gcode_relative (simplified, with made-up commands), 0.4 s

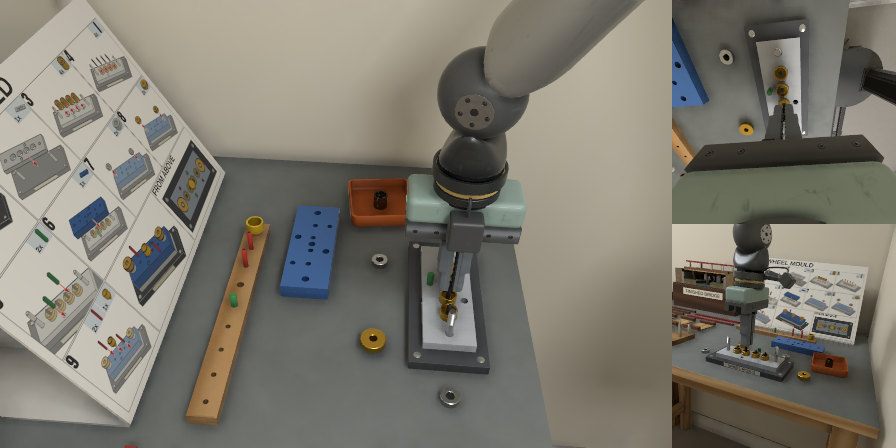R 464 -161 58, 0 0 -100, -100 0 0, 4. Base. Camera 546 321 532, 7 -76 -64, -100 -9 0

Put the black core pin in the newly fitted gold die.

G91 G1 X0.2 Y0.0 Z-9.5 A0.0 B0.0 C0.0 S0.0
